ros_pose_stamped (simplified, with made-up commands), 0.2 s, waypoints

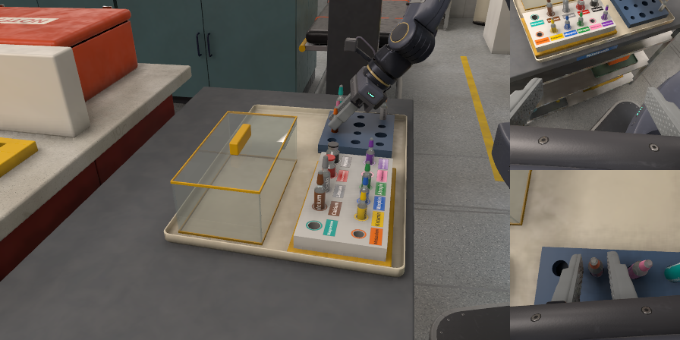R 486 -271 852, 61 -16 -78, -26 -97 0, 26. L 273 217 1082, 44 -61 -66, -77 -63 7, 110. Camera 745 650 1287, -7 -86 -51, -99 11 -4
right_pose: {position: {x: 0.4863, y: -0.2707, z: 0.8521}, orientation: {x: 0.934, y: -0.122, z: 0.332, w: 0.045}}
right_gripper: {position: 0.0258}
left_pose: {position: {x: 0.2730, y: 0.2173, z: 1.0815}, orientation: {x: 0.830, y: -0.377, z: 0.356, w: 0.206}}
left_gripper: {position: 0.1100}

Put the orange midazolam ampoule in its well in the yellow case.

right_pose: {position: {x: 0.4859, y: -0.2708, z: 0.8525}, orientation: {x: 0.935, y: -0.122, z: 0.331, w: 0.045}}
right_gripper: {position: 0.0108}
left_pose: {position: {x: 0.2731, y: 0.2172, z: 1.0815}, orientation: {x: 0.830, y: -0.377, z: 0.356, w: 0.206}}
